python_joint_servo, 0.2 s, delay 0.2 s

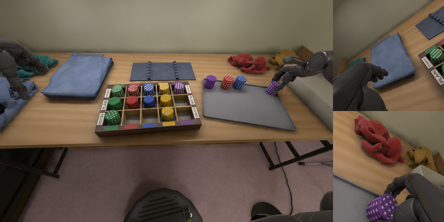R joints 95 76 -86 59 80 -53 16, 532 -690 58, 0 0 -100, 86 -50 0, 49, tips 15 15 125, 24 79 125, 6 79 125, -10 41 66, -21 39 59. L joints 99 61 -57 113 74 -96 46, 496 283 237, 0 0 -100, -100 0 0, 96, tips 15 12 123, 21 -106 124, 4 -106 125, -13 -107 122, -28 -104 102. Torso joints 185. Base. Head -11 43. Camera 152 -18 469, 60 -14 -79, -19 -98 3
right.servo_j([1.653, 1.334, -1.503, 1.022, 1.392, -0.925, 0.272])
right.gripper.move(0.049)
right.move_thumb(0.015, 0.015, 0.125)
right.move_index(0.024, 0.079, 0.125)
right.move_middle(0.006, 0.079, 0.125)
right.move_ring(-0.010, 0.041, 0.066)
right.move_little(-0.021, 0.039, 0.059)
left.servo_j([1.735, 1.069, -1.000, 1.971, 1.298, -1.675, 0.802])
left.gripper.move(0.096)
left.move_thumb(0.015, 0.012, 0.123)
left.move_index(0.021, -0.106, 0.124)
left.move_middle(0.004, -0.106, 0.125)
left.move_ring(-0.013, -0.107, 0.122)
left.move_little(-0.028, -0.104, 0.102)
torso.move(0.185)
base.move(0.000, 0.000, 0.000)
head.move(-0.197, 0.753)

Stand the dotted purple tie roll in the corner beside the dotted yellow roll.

right.servo_j([1.652, 1.331, -1.502, 1.017, 1.393, -0.923, 0.270])
right.gripper.move(0.042)
right.move_thumb(0.015, 0.019, 0.125)
right.move_index(0.024, 0.074, 0.125)
right.move_middle(0.006, 0.075, 0.125)
right.move_ring(-0.011, 0.041, 0.066)
right.move_little(-0.021, 0.039, 0.060)
